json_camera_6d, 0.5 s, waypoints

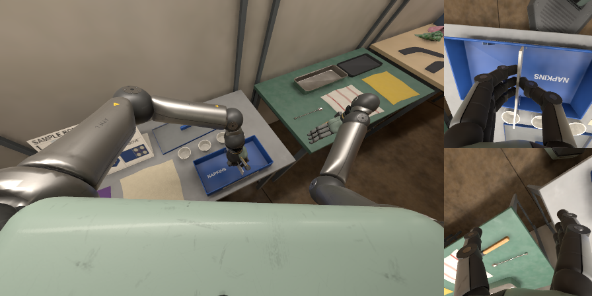R 524 -50 754, 0 47 88, -100 -3 2, 126, tips 0 -75 145, 23 74 147, 0 74 147, -23 74 147. L 78 73 744, 14 47 87, -89 45 -9, 0, tips 0 9 144, 23 -7 146, 0 -7 146, -23 -6 146. Base. Camera 823, 0 -47 -88
{"right": {"position": [0.524, -0.050, 0.754], "rotation": [-0.031, 0.880, -0.475, -1.000, -0.027, 0.016], "gripper": 0.126, "thumb": [0.000, -0.075, 0.145], "index": [0.023, 0.074, 0.147], "middle": [0.000, 0.074, 0.147], "ring": [-0.023, 0.074, 0.147]}, "left": {"position": [0.078, 0.073, 0.744], "rotation": [0.432, 0.761, -0.485, -0.890, 0.445, -0.094], "gripper": 0.000, "thumb": [0.000, 0.009, 0.144], "index": [0.023, -0.007, 0.146], "middle": [0.000, -0.007, 0.146], "ring": [-0.023, -0.006, 0.146]}, "base": [0.000, 0.000, 0.000]}

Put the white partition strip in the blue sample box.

{"right": {"position": [0.523, -0.050, 0.753], "rotation": [-0.031, 0.880, -0.474, -1.000, -0.026, 0.017], "gripper": 0.126, "thumb": [0.000, -0.075, 0.145], "index": [0.023, 0.074, 0.147], "middle": [0.000, 0.074, 0.147], "ring": [-0.023, 0.074, 0.147]}, "left": {"position": [0.076, 0.082, 0.767], "rotation": [0.432, 0.756, -0.493, -0.889, 0.448, -0.092], "gripper": 0.000, "thumb": [0.000, -0.020, 0.126], "index": [0.023, 0.009, 0.138], "middle": [0.000, 0.010, 0.138], "ring": [-0.023, 0.011, 0.136]}, "base": [0.000, -0.001, 0.000]}
